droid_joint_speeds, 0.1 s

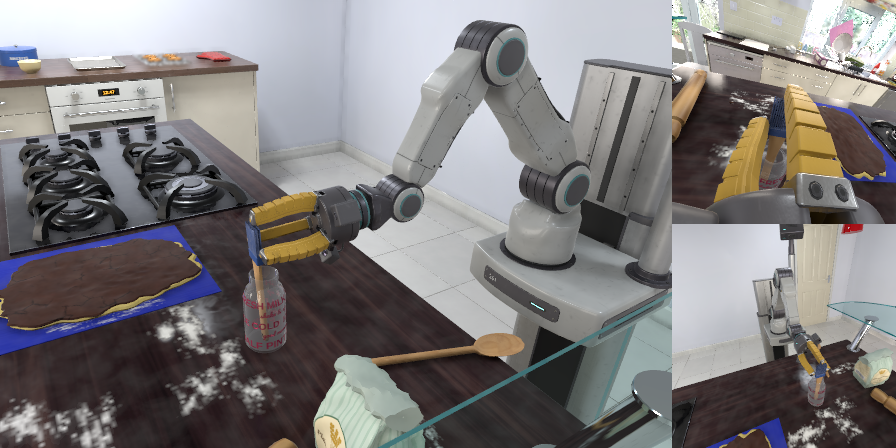R joints 4 37 117 -59 -30, 681 -37 190, 100 -6 -8, -2 -87 50, 41. Torso joints 492. Camera 928 552 533, -48 -75 -45, -85 53 3

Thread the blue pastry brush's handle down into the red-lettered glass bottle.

[0.00, 0.00, 0.00, 0.00, 0.00, 0.45, 0.000]
